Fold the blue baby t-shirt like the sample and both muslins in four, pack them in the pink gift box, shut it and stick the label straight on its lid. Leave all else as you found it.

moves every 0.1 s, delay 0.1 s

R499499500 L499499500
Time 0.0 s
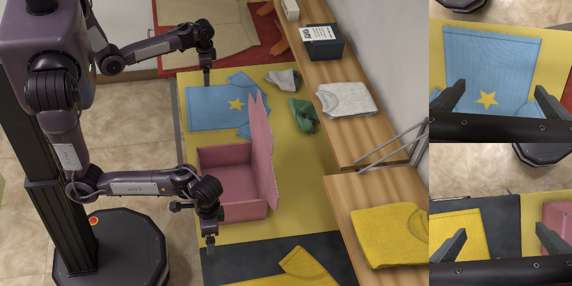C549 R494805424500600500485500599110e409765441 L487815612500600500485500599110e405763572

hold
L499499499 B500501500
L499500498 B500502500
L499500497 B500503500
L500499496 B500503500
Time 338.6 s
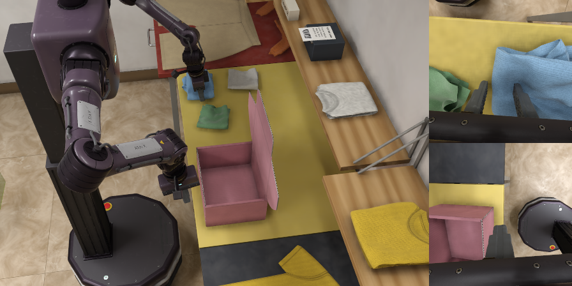C549 R477804454517599502404517476000e432693399 L483849618514599502488500599040e416739646

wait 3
L498502500
hold
L498502500499499501495
L498502501
L498502502499500500490
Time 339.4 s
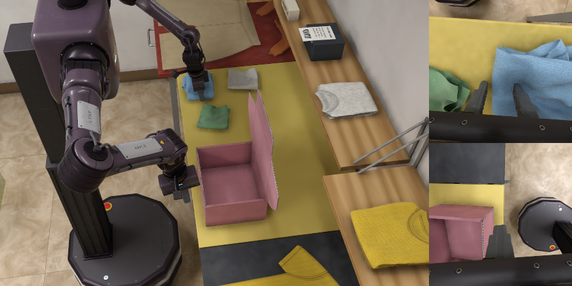C549 R477804454517599502404517476000e432693399 L483849618514599502487500599040e416739646

hold
L498502502499500500491
L498502502
L498502502500500500493
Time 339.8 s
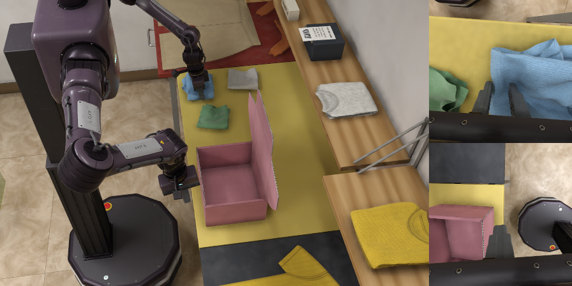C549 R477804454517599502404517476000e432693399 L483849619513599502487500599026e416739646

L498502503
L498502502499500500494
L498502503
L498503503500500500495
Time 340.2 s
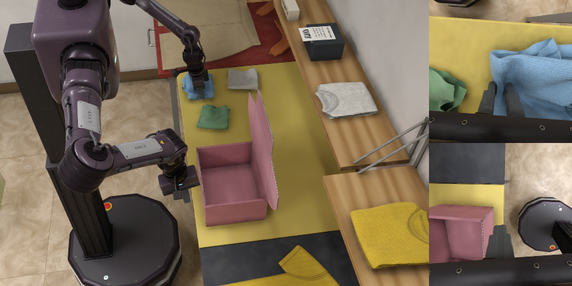C549 R477804454517599502404517476000e432693399 L483849620513599502487500599015e416739646

L498503504
L498503504500500500494
L498503504
L497503504
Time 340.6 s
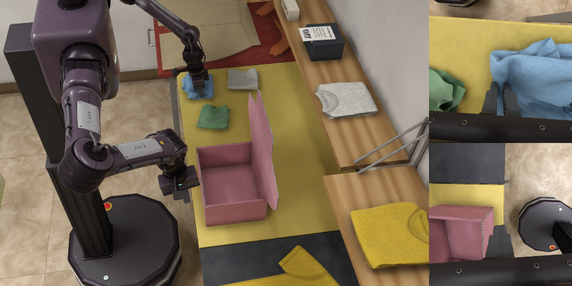C549 R477804454517599502404517476000e432693399 L483849620514599501488500599008e416738646

L497503505
L497503505
hold
hold
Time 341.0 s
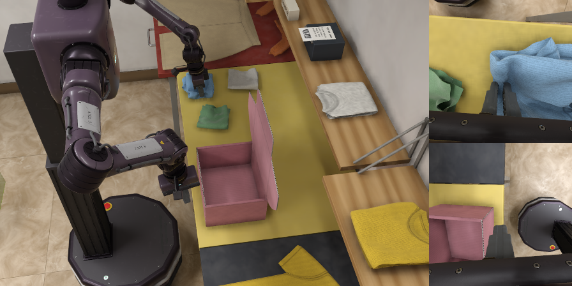C549 R477804454517599502404517476000e432694399 L483849621514599501488501599008e415738646

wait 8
L498502502
hold
L497501502
L497498503
L497496504
L498493504
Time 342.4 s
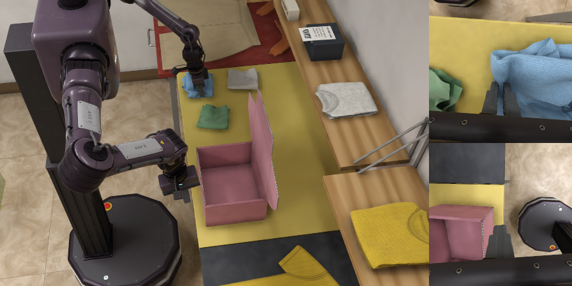C549 R477804454517599502404517476000e432693399 L482848622514599501488501599008e415738647

L498490504
L498488504
L499486504
L499484505
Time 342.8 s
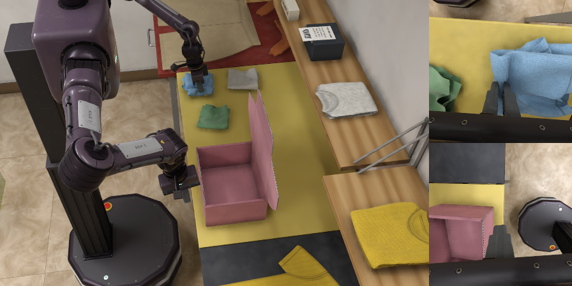C549 R477804454517599502404517476000e433693400 L482845624513599501487500599007e414735648

L499483505
L498482505
L498483505
L499489503501500500500
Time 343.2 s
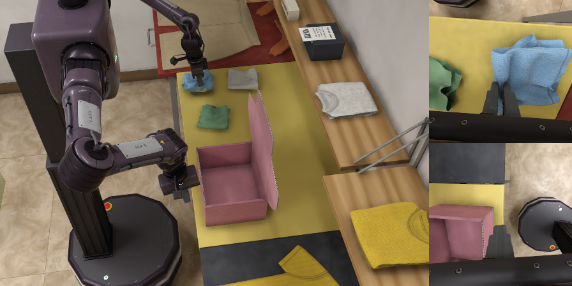C549 R477804454517599502404517476000e432693400 L481837626513599501487500599007e412731651

hold
hold
hold
hold
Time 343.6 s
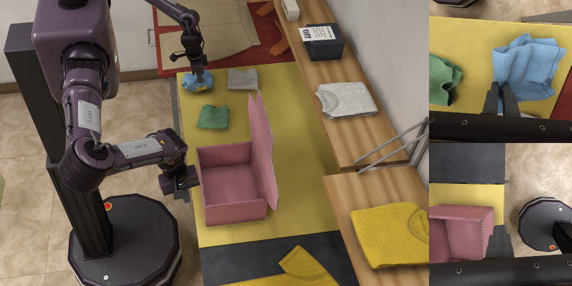C549 R477804454517599502404517476000e432693399 L482835627513599502487499599007e411730651

hold
L499498501
L498493504
L498487508
L497484510
L497484510
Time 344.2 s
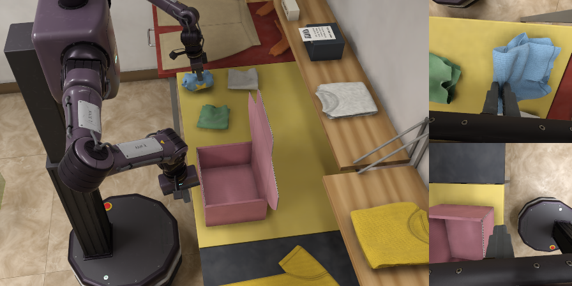C549 R477804454517599502404517476000e432693399 L481832628513599502487499599007e410728652

L498485510
L498485509499500500500
L498484509
L498484509
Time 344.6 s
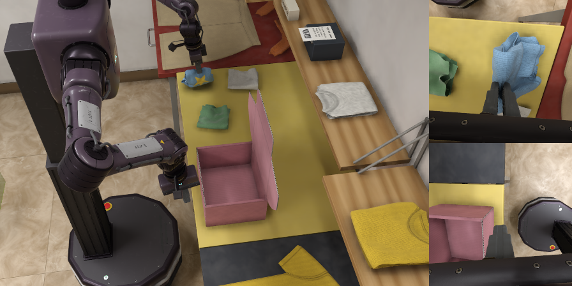C549 R477804454517599502404517476000e432693399 L480825633513599502488500599007e408724654

L498485509
L498486509
L498485509
L498485510
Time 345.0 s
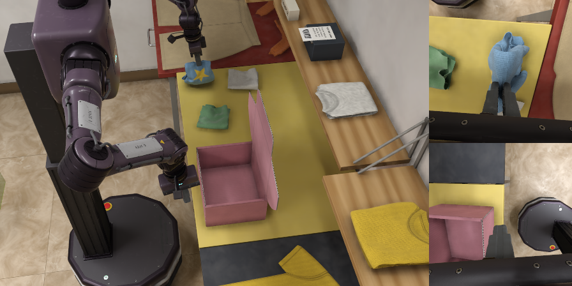C549 R477804454517599502404517476000e432693399 L480819637513599501488500599007e405720656

L498485509
L498485507
L499485506
L499486504
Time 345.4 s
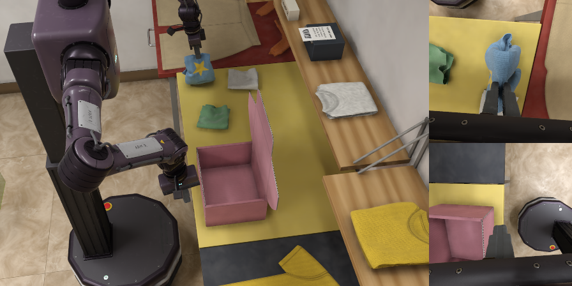C549 R477804454517599502404517476000e432693399 L479813641513599501488500599007e403716657

L499486501
L500486499
L501486498
L501487497
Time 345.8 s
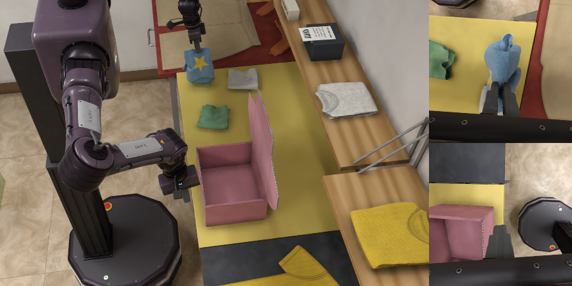C549 R477804454517599502404517476000e432693399 L480807642513599501488500599007e402714658

L500487496
L501488496
L501488496500501499500
L501489494
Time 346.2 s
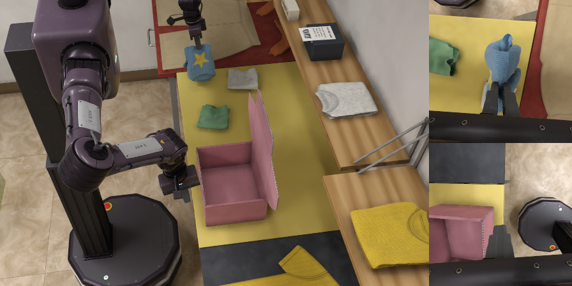C549 R477804454517599502404517476000e432693399 L481801640513599502487500599007e403713658

L501489492
L502489489500500499500
L503489487501501498500
L503490486
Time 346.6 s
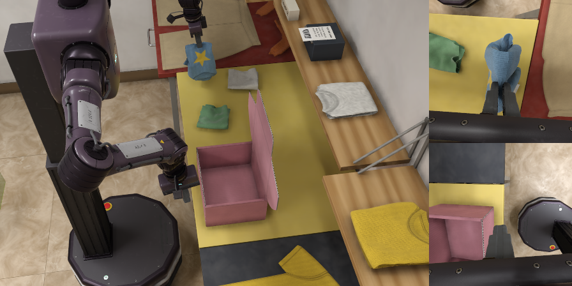C549 R477804454517599502404517476000e432693399 L482797637515599501488500599007e403712658

L503490485
L503490483500501499500
L504491481
L504491480500500499500
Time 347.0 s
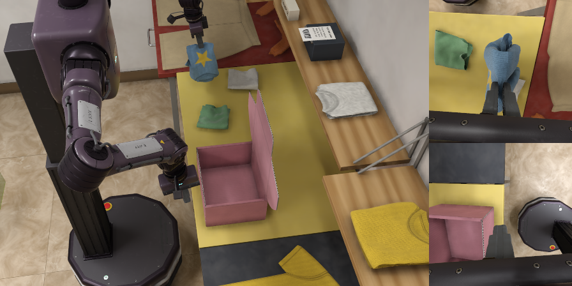C549 R477804454517599502404517476000e432693399 L484792630517599502490500599007e405713657

L504491478500500499500e514502498
L504491477500501499500e516499498
L504492476500501499500e519501496
L504493477500501499500e518502496
